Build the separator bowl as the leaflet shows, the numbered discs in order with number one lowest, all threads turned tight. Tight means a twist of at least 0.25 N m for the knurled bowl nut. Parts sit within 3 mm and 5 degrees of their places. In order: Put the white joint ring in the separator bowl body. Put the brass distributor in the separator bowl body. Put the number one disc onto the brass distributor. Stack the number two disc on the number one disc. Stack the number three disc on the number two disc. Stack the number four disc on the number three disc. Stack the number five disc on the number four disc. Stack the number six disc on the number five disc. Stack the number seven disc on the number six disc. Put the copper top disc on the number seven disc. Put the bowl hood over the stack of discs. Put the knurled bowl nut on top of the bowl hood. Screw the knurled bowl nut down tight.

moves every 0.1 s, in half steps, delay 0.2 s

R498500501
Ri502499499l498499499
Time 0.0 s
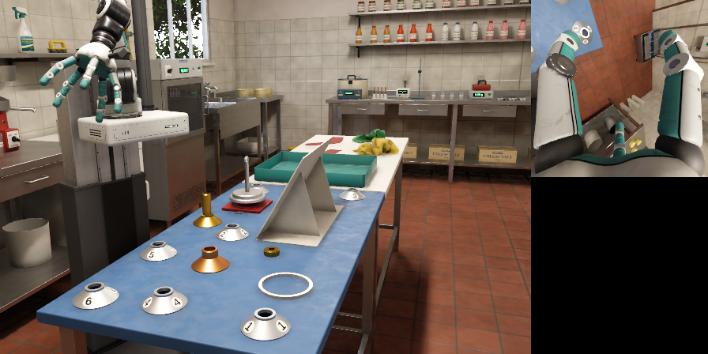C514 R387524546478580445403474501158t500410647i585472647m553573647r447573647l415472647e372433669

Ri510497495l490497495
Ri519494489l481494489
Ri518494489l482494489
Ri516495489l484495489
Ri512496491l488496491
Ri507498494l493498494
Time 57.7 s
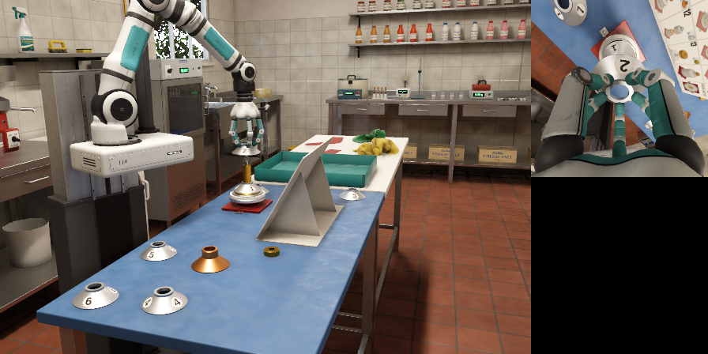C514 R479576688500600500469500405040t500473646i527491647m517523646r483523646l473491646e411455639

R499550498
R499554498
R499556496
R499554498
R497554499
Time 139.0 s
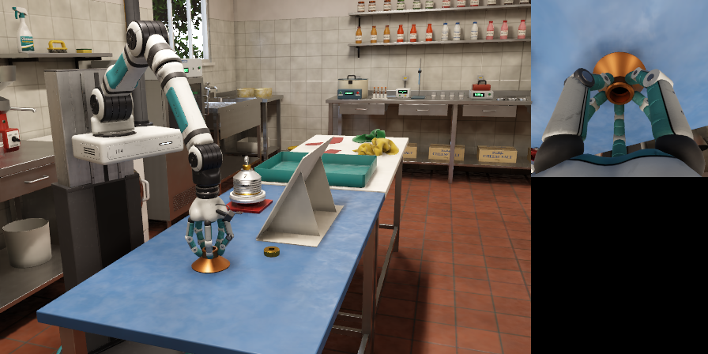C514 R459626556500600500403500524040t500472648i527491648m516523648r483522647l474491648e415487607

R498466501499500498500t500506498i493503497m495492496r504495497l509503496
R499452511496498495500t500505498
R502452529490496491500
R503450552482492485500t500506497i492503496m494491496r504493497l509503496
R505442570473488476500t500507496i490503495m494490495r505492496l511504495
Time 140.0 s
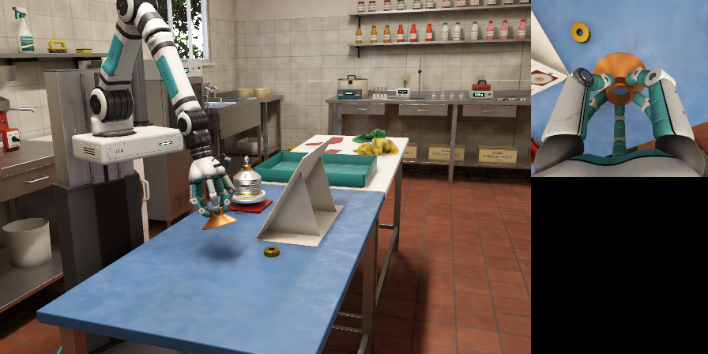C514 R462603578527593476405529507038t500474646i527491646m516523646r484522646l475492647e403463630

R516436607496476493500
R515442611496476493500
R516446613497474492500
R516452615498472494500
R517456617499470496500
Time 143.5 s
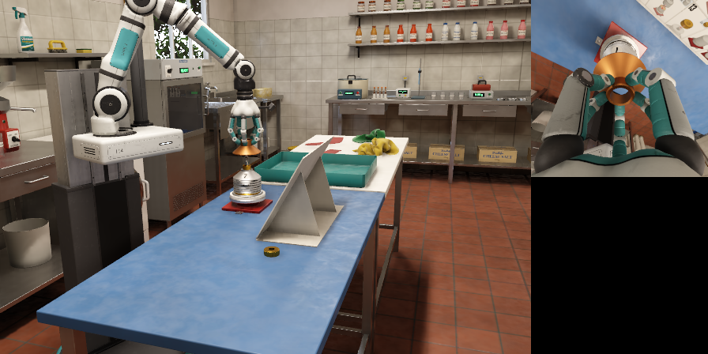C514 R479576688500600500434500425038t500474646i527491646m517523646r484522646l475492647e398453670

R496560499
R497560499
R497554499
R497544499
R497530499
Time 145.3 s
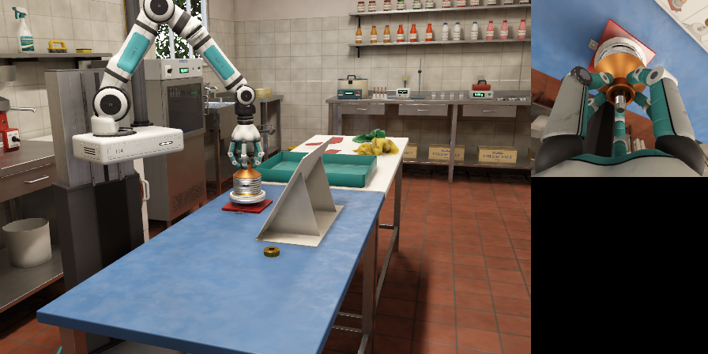C514 R479596689500600500434500425049t500468647i532490646m520527647r481527646l470490647e410459673

Rr499501500
hold
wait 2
R497472499t500496500i503499500m502503500r498503500l497499500
R498446501499500498500t500493500i506498500m504506500r496506500l493498500
R504428505501500491500t500493500i506498500m504506500r496506500
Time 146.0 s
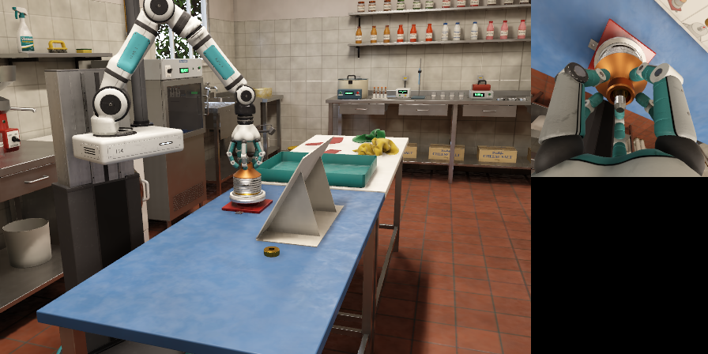C514 R478596689500600500434500425056t500464647i535489646m521529647r479530646l465489647e410459673

R514426510504498482500t500495500m503504500r497504500
R536438526508496468500
R561458540510494456500
R582482554511492447500
R595502560513492445500
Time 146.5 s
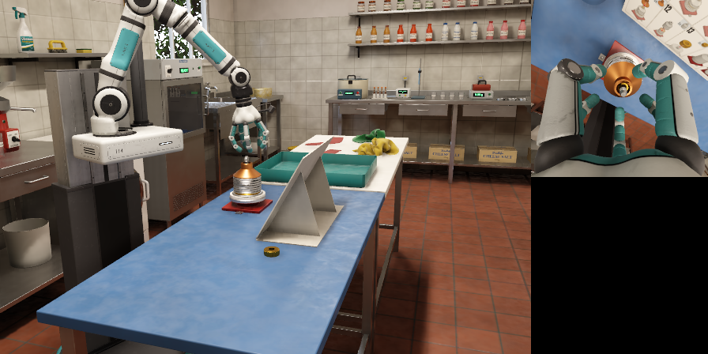C514 R485579693518598505437515424071t500456647i541487646m525535647r475536646l459487647e397453671

R600522563512492456500
R600536563510494469500
R597542560507494483500
R592540557502494493500
R578534547500496500500
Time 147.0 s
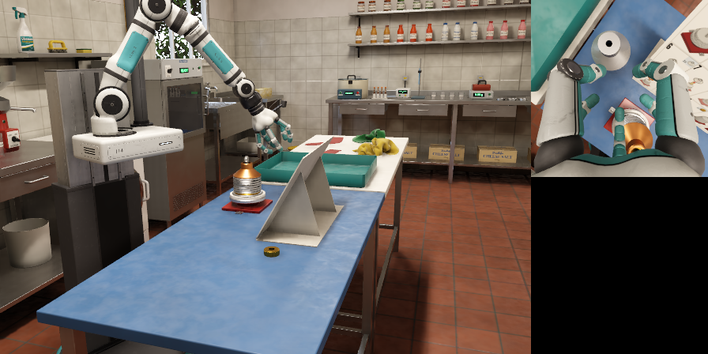C514 R512583710552584516453544424072t500456647i541487646m526535647r474536646l458487647e407458676

R562526538499498504500
R538514525499498504500
R517506513
R505502502
R500498500
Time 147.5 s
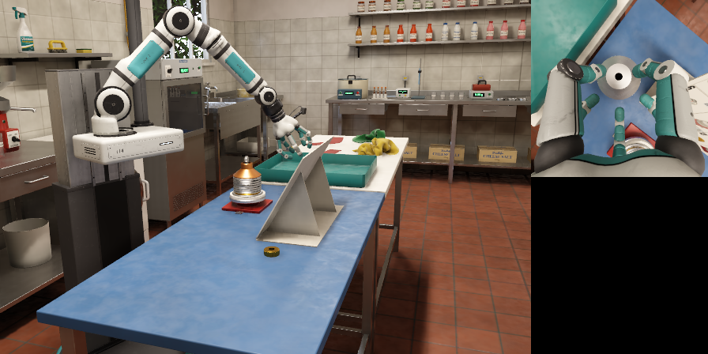C514 R529590720550585517454543422072t500456647i541487646m526535647r474536646l458487647e423470683

hold
hold
hold
R512508504496500512500
R524516509491500524500
R527520510490500531500
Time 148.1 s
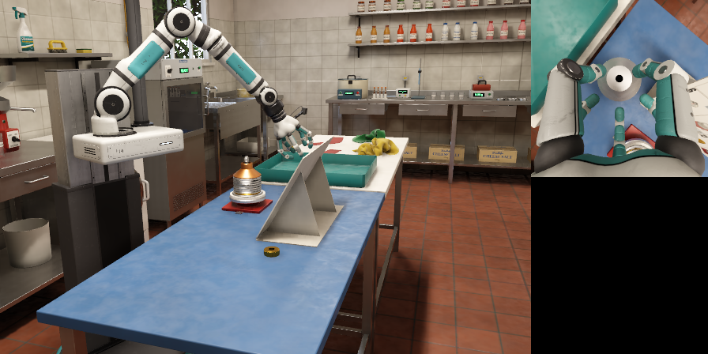C514 R529590721549585517454542422072t500456647i541487646m526535647r474536646l458487647e424471684

R522520507487500536500
R516522505487500541500
R512524504487500543500
R507532502488500538500
R505538502489500529500
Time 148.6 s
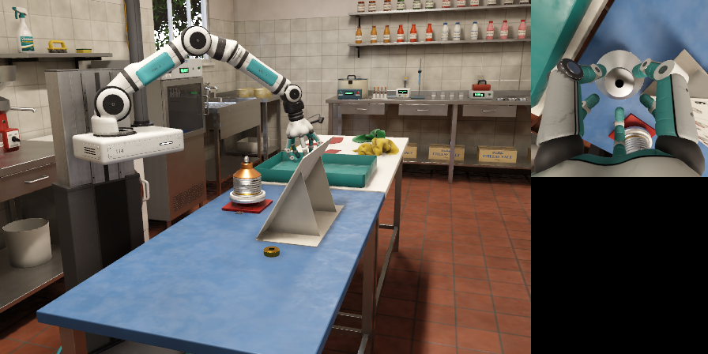C514 R535597723519598506444516419072t500456647i541487646m526535647r474536646l458487647e436486688

R501538502493500517500
R498532501
R497520499
hold
hold
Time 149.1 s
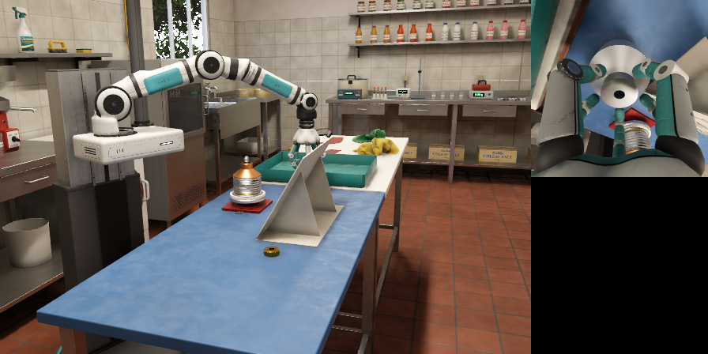C514 R536607723500600500443500418072t500456647i541487646m526535647r474536646l458487647e446507691

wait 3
R496496501
hold
hold
Rt500501500m499499500l501500500
Rt500504500i497501500m497496500r502497500l505501500
Rt500508500i493502500m495493500r504494500l508502500
Rt500510500i490503500m494491500r506491500l510503500
Rt500511500i489503500m493491500r507490500l511504500
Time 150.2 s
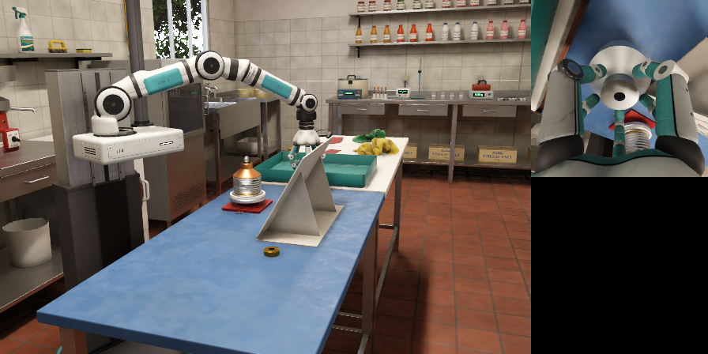C514 R536607723500600500443500418070t500457647i541487646m525534647r475535646l460487647e446507692

Rt500511500i489503500m493490499r507490500l512504499
Rt500502499i499501499m498497498r501498499l504501498
Rt500507496i490503495m492489494r507491495l512504494
R496500499t500514493i482506491m487482489r512484490l520507489
Rt500517492i478507489m485479488r514481489l524508488
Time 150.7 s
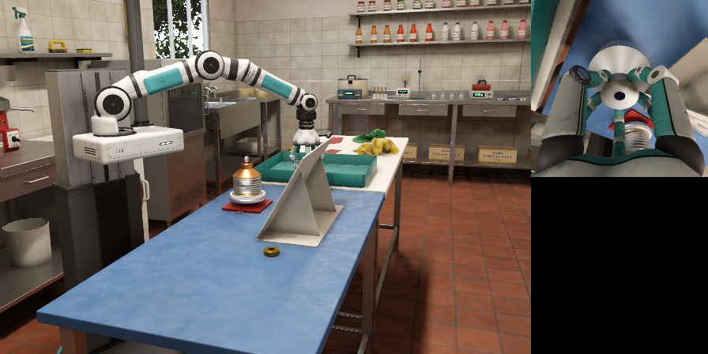C514 R536607723500600500443500418053t500466648i533489648m521529648r479528648l467489648e446507692

Ri479508490
R496476499t500516493
R496452499502500495500
R489432498506500485500
R476424491507500478500
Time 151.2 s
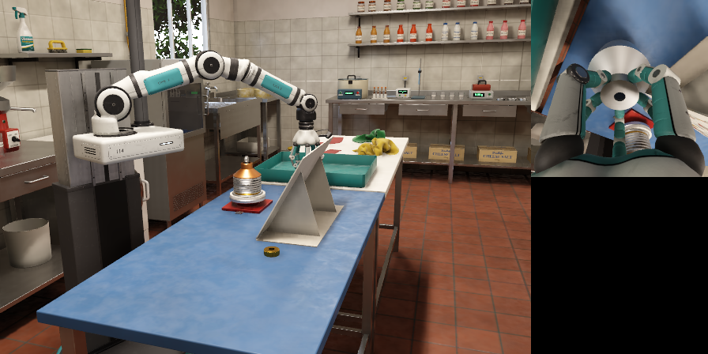C514 R536605723501600500443500418051t500467646i532489646m520528647r480527646l468489646e445503691

R467424490509500471500
R462426488510500469500
R456430483511500464500
R453430480512500462500
R445426475512500462500
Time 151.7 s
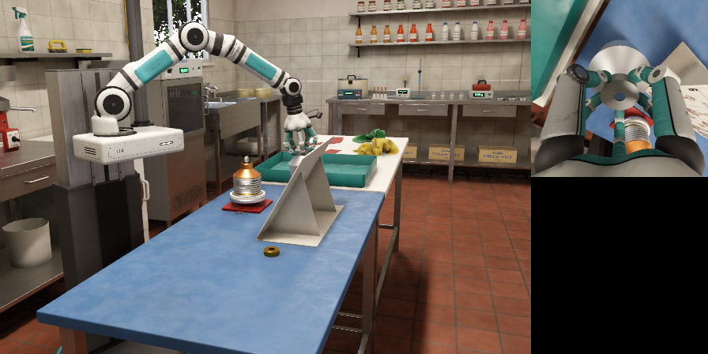C514 R530587721524597508445521419051t500467646i532489646m520528647r480527646l468489646e427475685

R438418468512502462500
R430412463510502469500
R424410457503504490500
R420412452495506516500
R420422445488506540500
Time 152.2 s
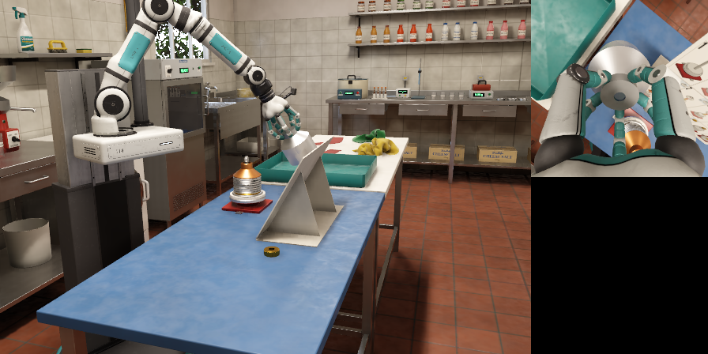C514 R515566713553583517455545423051t500467646i532489646m520528647r480527646l468489646e399454674

R420436441485506554500
R415462438484508558500
R411488438485508556500
R420506445490508544500
R434514457495506527500
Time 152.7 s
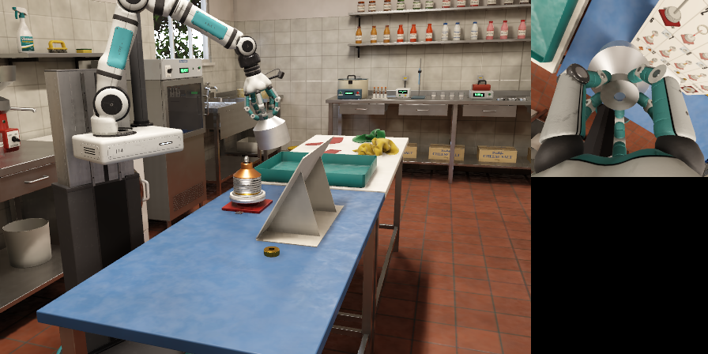C514 R492552697517598504438514423051t500467646i532489646m520528647r480527646l468489646e390451670

R454512471496504514500
R474506486
R489500493498502501500
R495498498
hold
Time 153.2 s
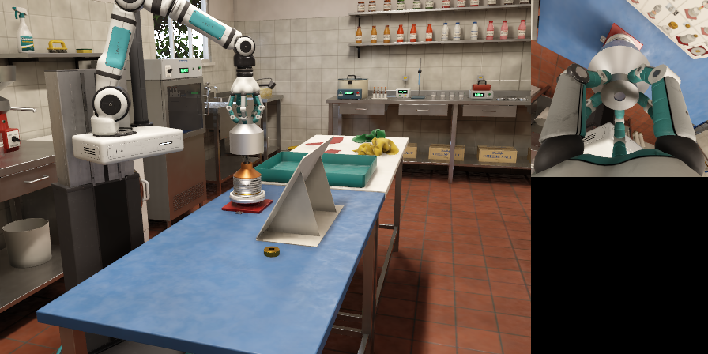C514 R479555689500600500434500425051t500467646i532489646m520528647r480527646l468489646e388450668

hold
R497512499
R498532501
R498554501
R497568499
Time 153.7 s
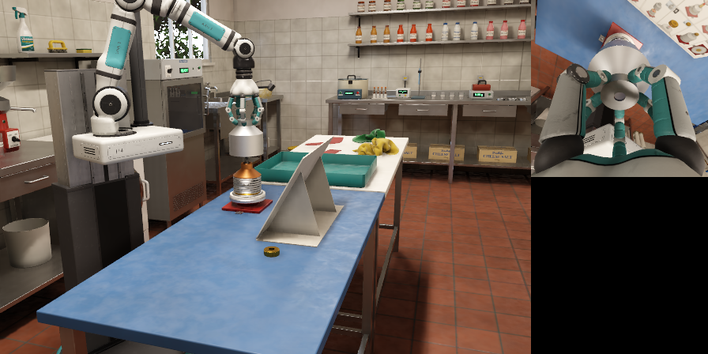C514 R479559688500600500433500426051t500467646i532489646m520528647r480527646l468489646e389451669

R497578499
R497580499i479509490m487479489l522508490
R496578499
R497572499
R497558499
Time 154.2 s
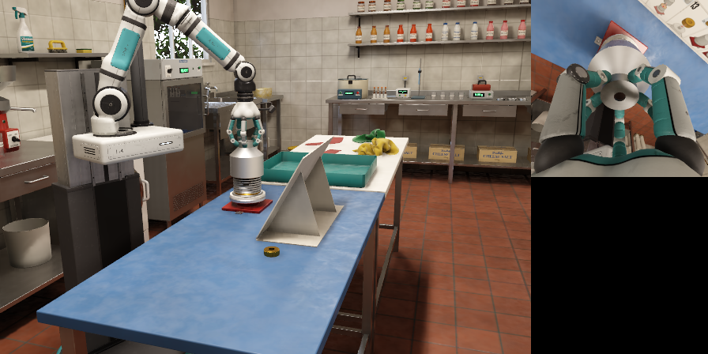C514 R479579689500600499433499426051t500467646i532489646m520528647r480527646l468490646e398454671

R497546499
R496532499
R496520499
R498508501
hold
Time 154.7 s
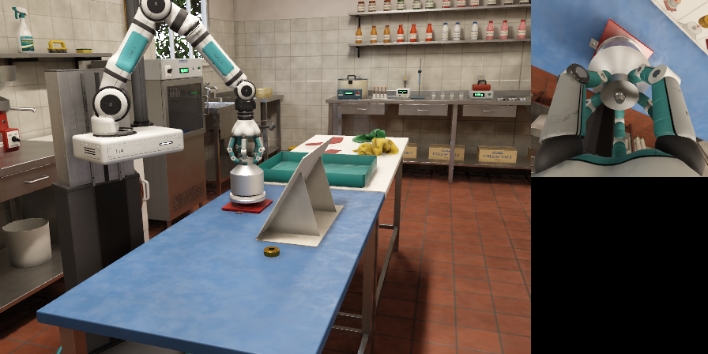C514 R479593688500600500433500426051t500467646i532489646m520528647r480528646l468490646e408458673

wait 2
R497498499t500508497i489505496m493489496r507490496l512504496
Rt500501500i499500500m500499500r500499500l501500500
Rt500499500i501500500m500501500r500501500l499500500
hold
Rt500499499i500500499m500500499r500500499l500500499
Ri501500500m501500500r500500499l499500500
Rt500495500i504499500m503504500r497503500l495498500
Rt500493500i508498500m505506499r495506500l492497499
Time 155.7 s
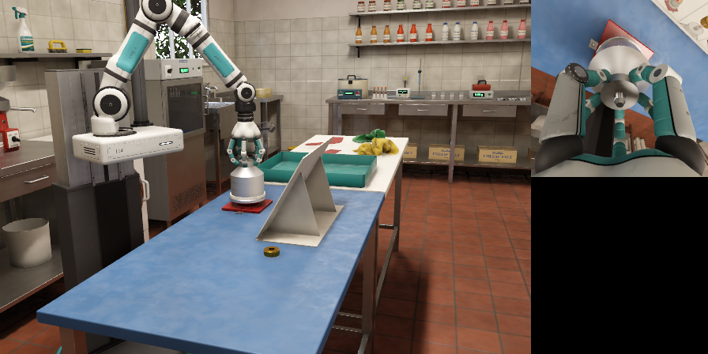C514 R479594688500600500433500426056t500464646i534489646m521530647r479529646l466489647e409459673

Ri506498500m504505499r496505500l494498499
Rt500497500i503499500m502502500r498503500l497499500
hold
hold
hold
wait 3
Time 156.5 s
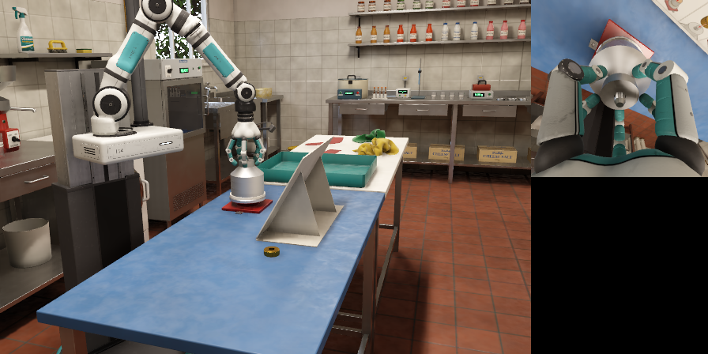C514 R479594688500600500433500426069t500458646i541487646m525534647r475535646l460487647e409459673

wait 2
R499474498t500502501i497501501m497497500r502498501l503501500
R499450496t500504501i496501501m496496500r503496501l505502500
R499438485502500493500t500504500i496501500m497496500r503496500
R502440470504498486500t500503499i496501499m498496499r502496499l504501499
R505452441501494472500t500509497i488504496m493490496r507490496l512504496
R505466416499486460500t500501499i498501499m498498499r502498499l502501499
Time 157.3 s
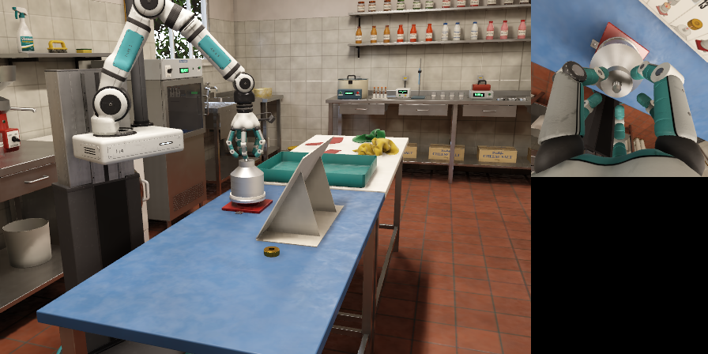C514 R479584686504600501433503425061t500461647i537488647m522531647r478531647l464488647e403456671

R500482403492476452500t500505499i493502498m495494498r505494498l507502498
R500494401483466451500t500497502i504499502m503504502r497504502l495498502
R497502406474458460500m503504502
R495504406465452472500
R494508409461450486500
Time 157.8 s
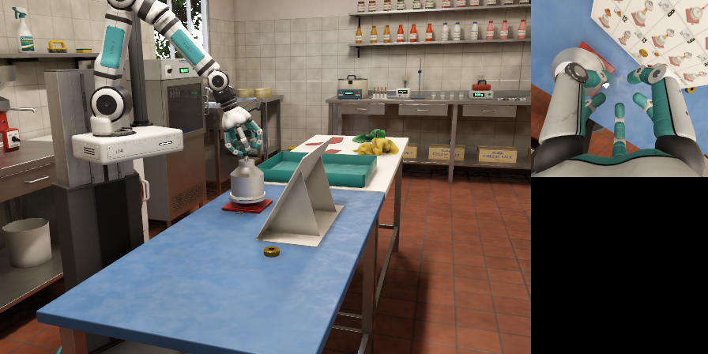C514 R482578663540591499456519412050t500465646i532490645m519526645r481527646l469490645e385449664

R493508413458450495500
R490510423459452497500
R489510432460456495500
R489508438465462495500
R489506444468470498500
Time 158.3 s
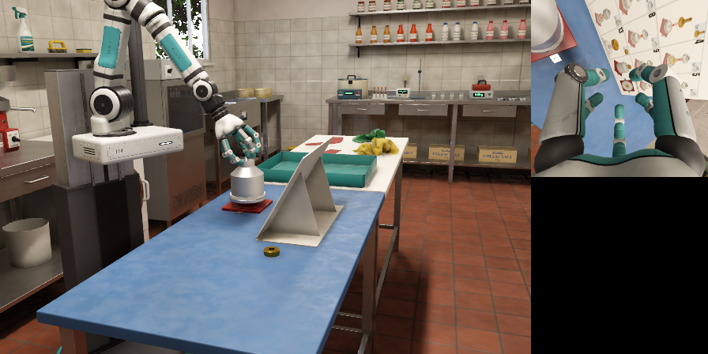C514 R481580641553584489500487401057t500464647i534489647m521529647r478530647l465488646e383449661

R491504450470474498500
R491508448466470501500
R489512438460464507500
R490516429456458513500
R491518425453456516500
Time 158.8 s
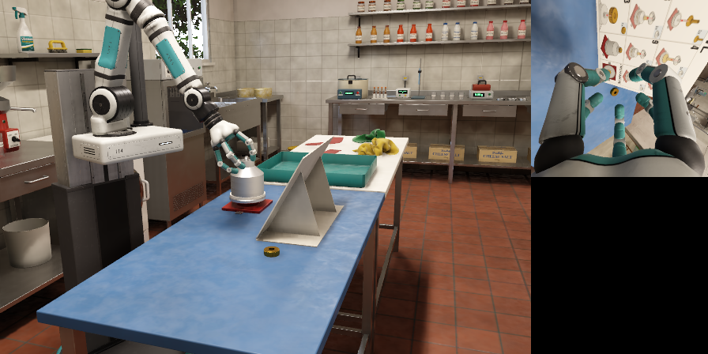C514 R479583627558579481530458414057t500464647i534489647m521529647r478530647l465488646e386450658

R495522424453454518500
R500526422454454520500
R506532420454454520500
R517538416457454521500
R527544412462458524500
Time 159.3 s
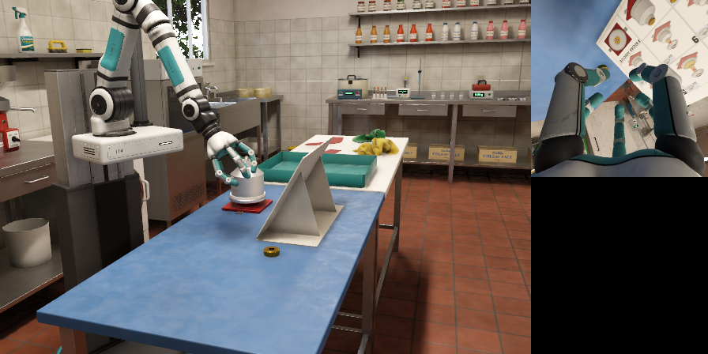C514 R480590604555578471569437464057t500464647i534489647m521529647r478530647l465488646e398455647

R537548411469462526500
R542546418476470521500
R539538434479482505500
R528528452483492493500
R516516471489498491500
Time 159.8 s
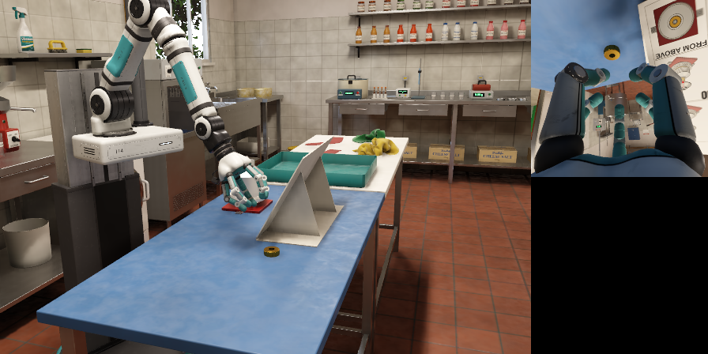C514 R489602584551579467585447503057t500464647i534489647m521529647r478530647l465488646e410464636

R506506485494502494500
hold
R498498501499500498500
hold
hold
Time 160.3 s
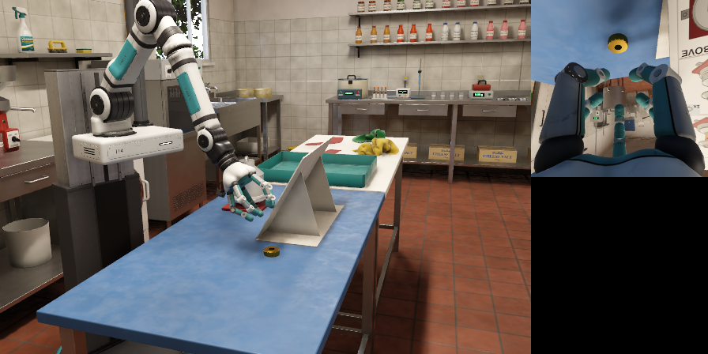C514 R493605578555574462582443508057t500464647i534489647m521529647r478530647l465488646e416470630

R511508490504500507500
R525522481512500515500
R529532479519500525500
R522538484525500536500
R516540486530500543500
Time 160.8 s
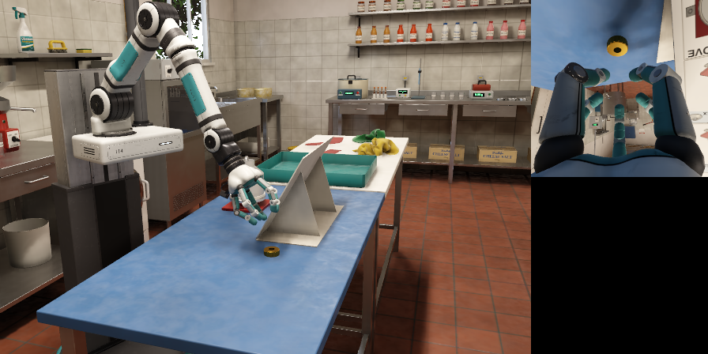C514 R497610575547582468588452504057t500464647i534489647m521529647r478530647l465488646e420475628

R513542487533500548500
R510546492533500546500
R507548496529500541500
R503548497521500529500
R499548498513500519500
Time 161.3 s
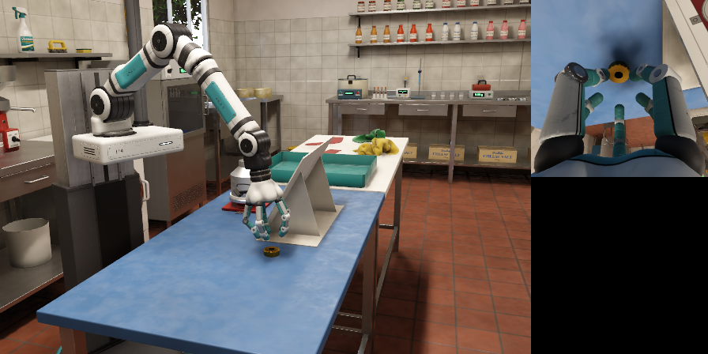C514 R500622573512599491599487496057t500463647i534489647m521529647r478530647l465488646e429488622

R497542499507500508500
R498532501
R497516499
hold
hold
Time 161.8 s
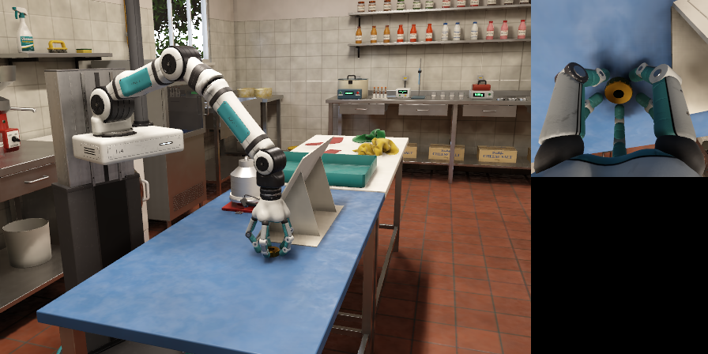C514 R500633573500600500600500496057t500464647i534489647m521529647r478530647l465488646e435504617

hold
Rt500504500i497501500m498497500r502497500l502501500
Rt500507500i494502500m496494500r504494500l506502500
Rt500510500i491503500m494492500r506492500l509503500
Rt500511500i489503500m493491500r507491500l511504500
Rt500506500i495501500m497495500r503496500l509503500
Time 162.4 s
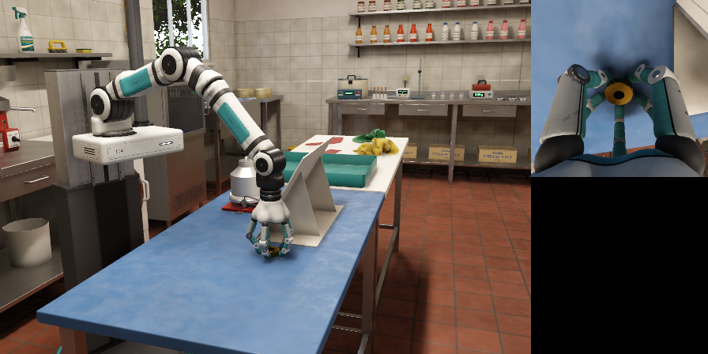C514 R500633573500600500600500496048t500468647i531490647m519526647r481526647l468489646e435505617

R498498501t500500499m499499499r500500499l499500500
Rt500507497i493502497m495493496r505492496l506502497
Rt500512494i486504493m490487492r509486492l513504493
Rt500516493i482506490m487483490r513482490l519506490
hold
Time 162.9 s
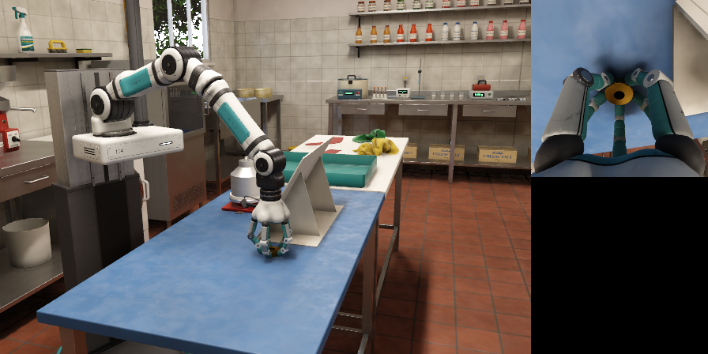C514 R500633573500600500600500496040t500473647i525492647m516522647r483523647l473491647e435505617

R497486499l518505491
R497466499
R490448495497500497500
R473442490494500494500
R461438490488498485500
R453434499481492477500
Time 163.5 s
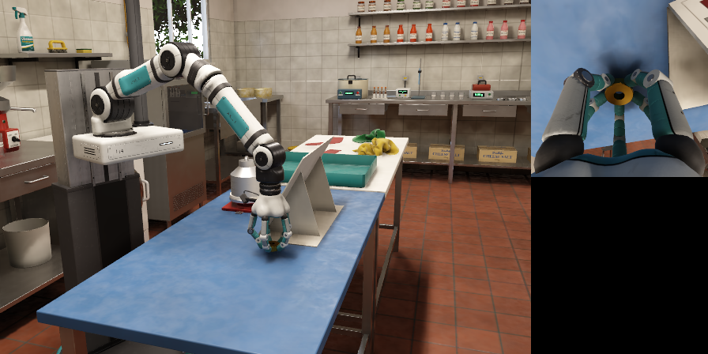C514 R500628572501600499600499496038t500473647i524492646m516521647r484522647l474492646e434500618

R449430511475484471500
R447432531471474470500
R451436549464468470500
R462444562461462473500
R468452568461456478500
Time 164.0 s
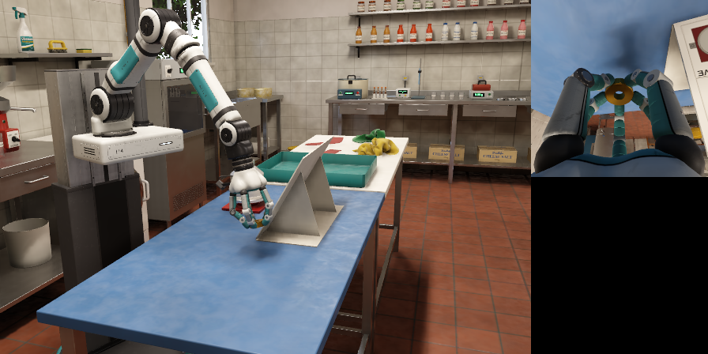C514 R489611574524595482597477510038t500473647i524492646m516521647r484522647l474492646e418475626

R477460574461452486500
R480462577462448494500
R485464579465444504500i484506492m487485491
R489466580469442513500
R493470578470442517500
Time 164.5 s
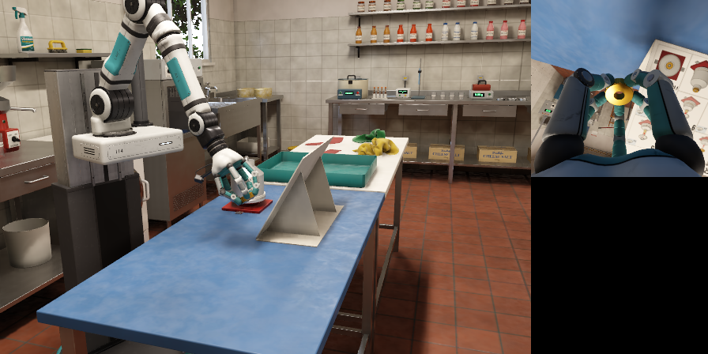C514 R482598592551579467577473557038t500473647i524492646m516521647r484522647l474492646e406460640

R494474576472442518500
R496476575472442518500
R498476575472442516500
R498478575471442514500
R500478574470440512500
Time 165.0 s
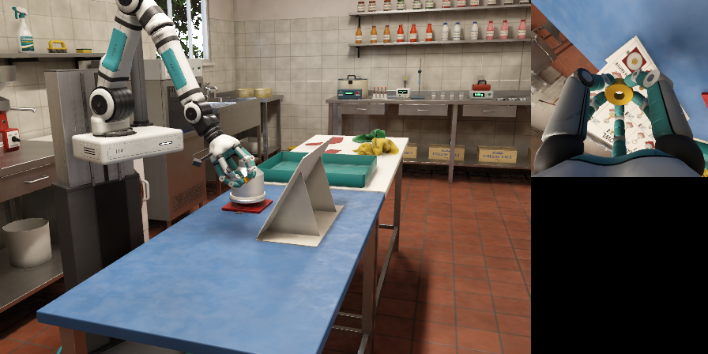C514 R480590615557579475532507595038t500473647i524492646m515521647r484522647l474492646e395453652

R500480574470440510500
R503480575472440512500
R503480577474440515500
R505478576477442519500
R505480576481442524500
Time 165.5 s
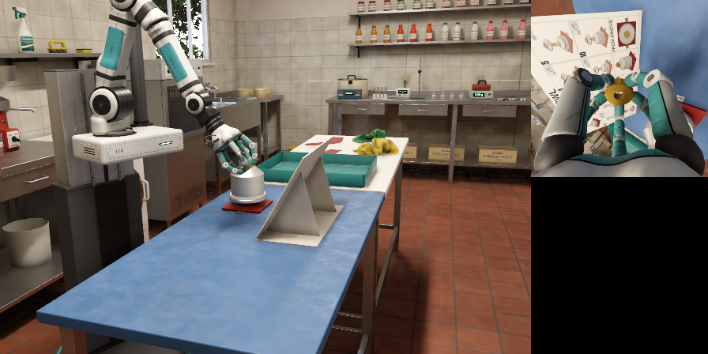C514 R481585636558580485476534591038t500474647i524493646m515522647r484522647l474492646e388450659

R507480576483442529500
R508480578485444535500
R508480580488444538500
R506484578490446539500
R503486582493448541500
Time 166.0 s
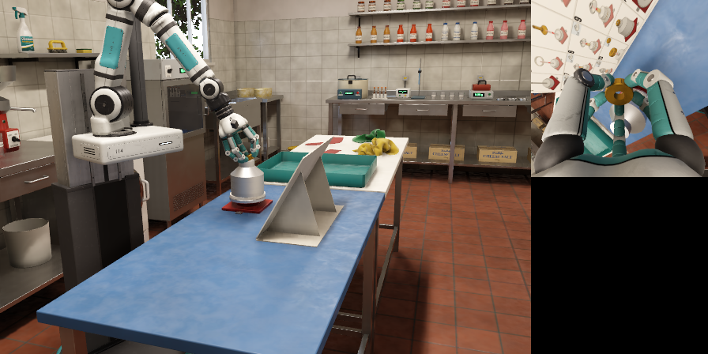C514 R482581654543590496430536561038t500474647i524493646m515522647r483522647l474492646e386450662

R497494584495452540500
R491502584497456539500
R487510579497462528500
R486514570499472515500
R487512549500482506500i484504492m487485490r513484490l518504491
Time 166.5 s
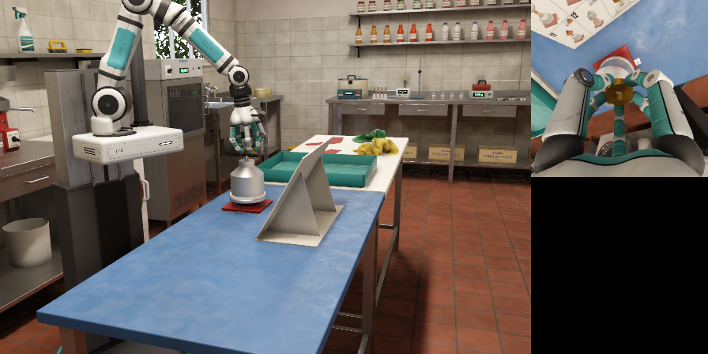C514 R481579677507600500402507518038t500474647i524493646m515522647r483522647l474492646e397453667

R492504526501490502500
R495500510
R497500503
hold
hold
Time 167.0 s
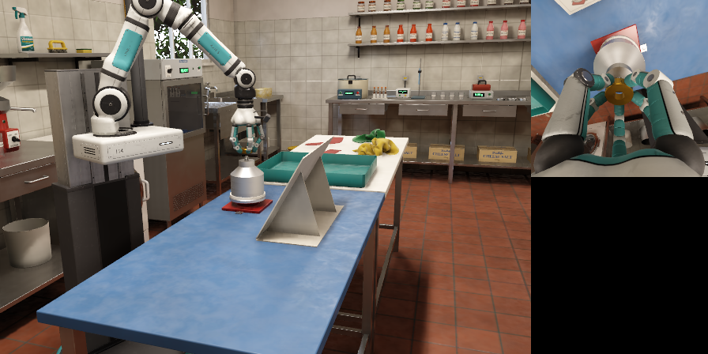C514 R479582688500600500400500502038t500473647i524492646m515521646r483522647l474491646e401455671

hold
R497510499
R497524499
R497528499
R497522499
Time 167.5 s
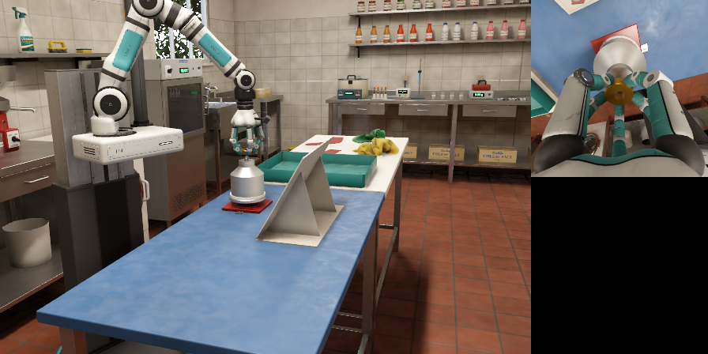C514 R479585688500600500400500503038t500473647i524492646m515521646r483522647l474491646e403456672

hold
R498502501
hold
hold
R498502501500524500500
R498502501500550500500
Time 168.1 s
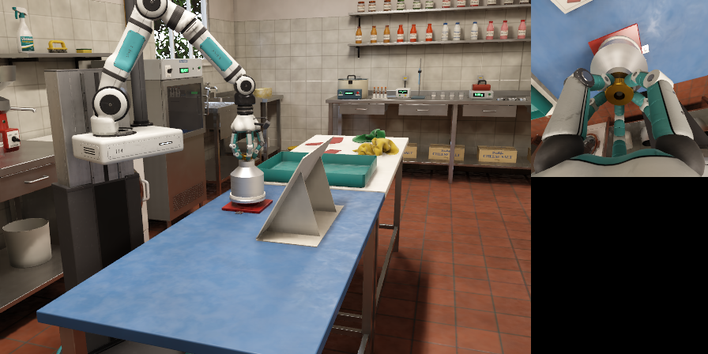C514 R479588688500600500400500503038t500474647i525492646m515522646r484522647l474492646e405457672

R498502501500576500500
R500502500500594500500
R501502502500602500500
R501502502500606500500
R500502500500606500500
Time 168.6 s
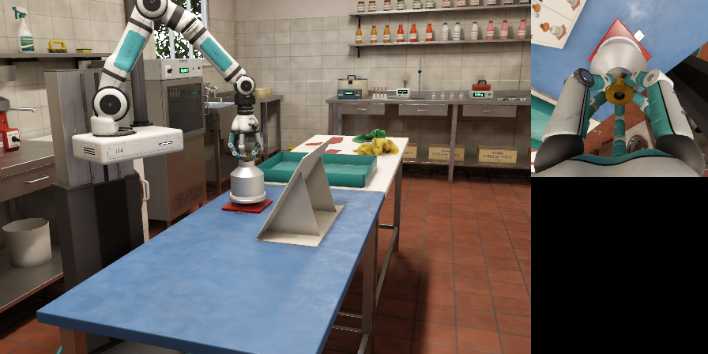C514 R478588688500600500420500559038t500474647i525492646m516521646r484523646l474492646e405457672

R500502500500606500500i483506492m485486491r511484491
R500502500499606498500
R500502500499604498500
R500500500502604499500
R500500500502606499500
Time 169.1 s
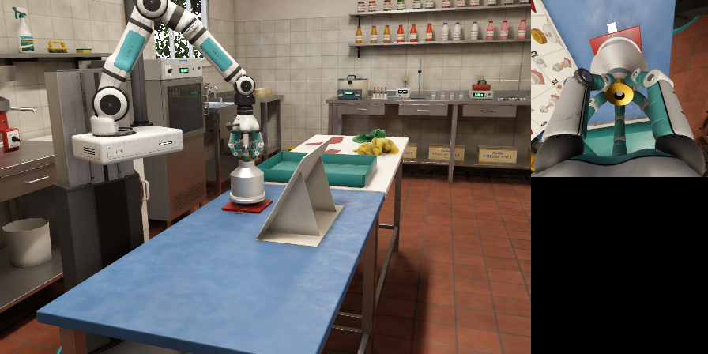C514 R478588688500600499504501600038t500473647i525492646m516521646r484522646l475492646e405457672

R500502500500606500500
R500500500500606500500
R502500499500606500500
R502500499499606498500
R500500500499604498500
